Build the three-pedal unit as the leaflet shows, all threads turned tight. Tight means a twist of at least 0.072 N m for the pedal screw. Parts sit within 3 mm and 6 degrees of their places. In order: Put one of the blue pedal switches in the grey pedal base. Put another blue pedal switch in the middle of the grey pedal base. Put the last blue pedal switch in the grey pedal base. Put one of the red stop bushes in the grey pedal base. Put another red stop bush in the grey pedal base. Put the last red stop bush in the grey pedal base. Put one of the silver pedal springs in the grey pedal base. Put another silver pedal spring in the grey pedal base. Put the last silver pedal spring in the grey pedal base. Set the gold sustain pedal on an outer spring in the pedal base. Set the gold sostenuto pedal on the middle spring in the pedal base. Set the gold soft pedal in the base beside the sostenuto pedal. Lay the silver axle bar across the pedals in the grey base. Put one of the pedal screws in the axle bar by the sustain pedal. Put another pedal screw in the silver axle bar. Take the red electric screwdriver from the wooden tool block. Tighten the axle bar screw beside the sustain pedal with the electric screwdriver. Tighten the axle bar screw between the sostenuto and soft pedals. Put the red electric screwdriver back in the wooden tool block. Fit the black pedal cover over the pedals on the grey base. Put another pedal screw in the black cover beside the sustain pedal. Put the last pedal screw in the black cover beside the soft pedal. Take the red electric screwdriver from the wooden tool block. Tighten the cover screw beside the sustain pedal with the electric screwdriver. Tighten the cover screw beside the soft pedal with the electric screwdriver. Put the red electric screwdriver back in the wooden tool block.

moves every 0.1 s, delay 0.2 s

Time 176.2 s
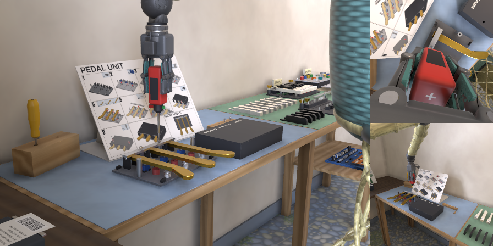C515 R481553559500600500590500456042e575429591

hold
hold
R500505500
hold
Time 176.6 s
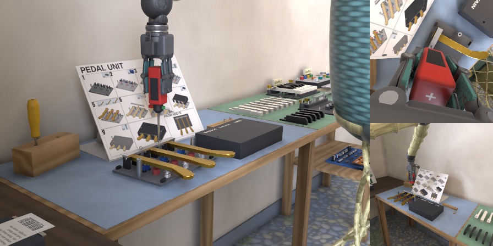C515 R481553559500600500590500456042e575429591

R500505500
hold
R500505500
hold
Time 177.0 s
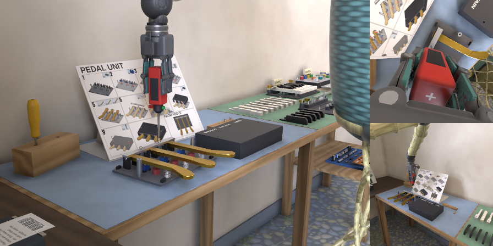C515 R481553559500600500590500456042e575429591

R500506500
hold
R500505500
hold
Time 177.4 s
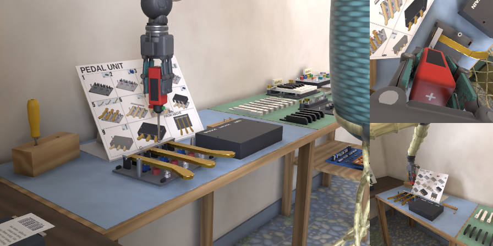C515 R481554559500600500590500456042e575429591

hold
R500505500
hold
hold
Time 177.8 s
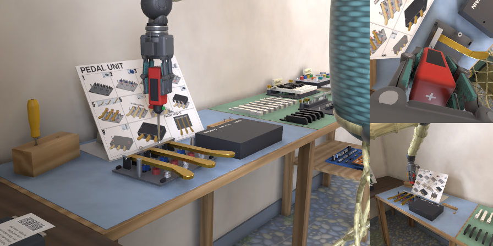C515 R481554559500600500590500456042e575429591

R500505500
hold
R500506500
hold
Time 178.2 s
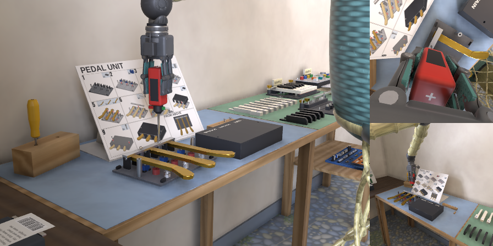C515 R481554559500600500590500456042e575429591

hold
R500505500
hold
hold
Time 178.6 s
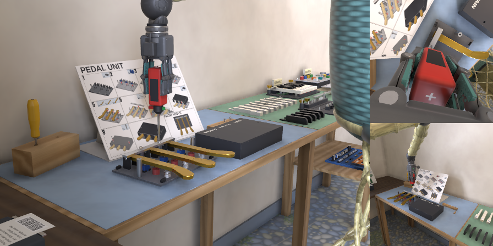C515 R481554559500600500590500456042e575429591

R500505500
hold
hold
hold
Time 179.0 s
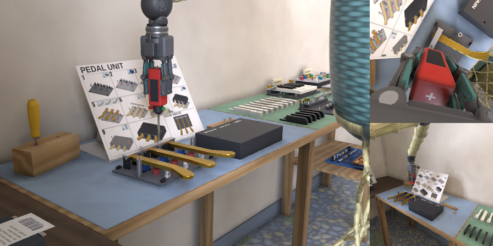C515 R481554559500600500590500456042e575429591

hold
hold
R500506499
R500505499
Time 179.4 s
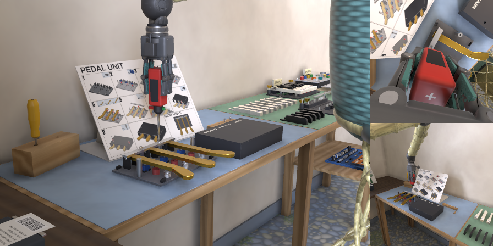C515 R481554559500600500590500457042e575429591

hold
hold
R500504500500498500500
R500502500500495500500
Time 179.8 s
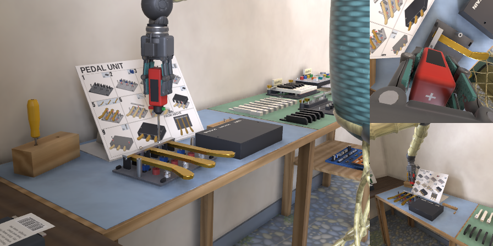C515 R481554559500600500590500457042e575429591

R500500500500495500500
R500497500
R500493500
R500489499
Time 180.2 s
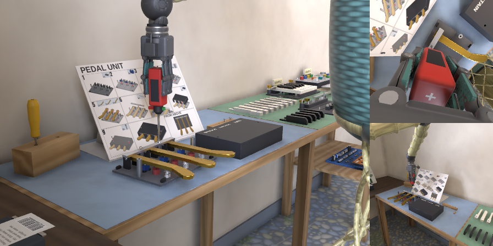C515 R481554559500600500592500462042e575429591

R500486499
R500485498
R496486494500501500500e501496499
R491488488500502500500
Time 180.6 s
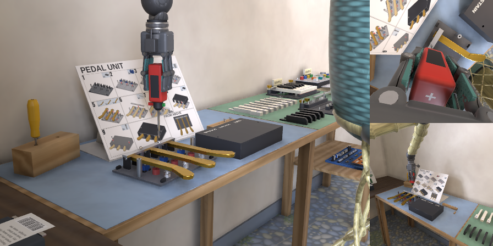C515 R481551559500600500593500462042e576427591

R484493478500503500500
R478498469500503500500
R477501468500503500500e472502484
R481503474500503500500e477504487
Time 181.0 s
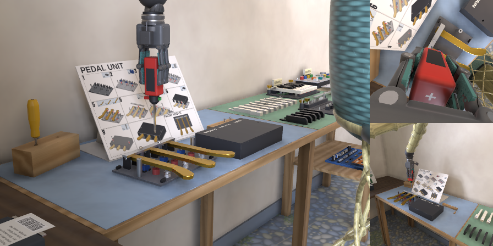C515 R478546554500600500591500459042e573425589

R490506485e485505492
R497508495500501501500
R500505499
hold
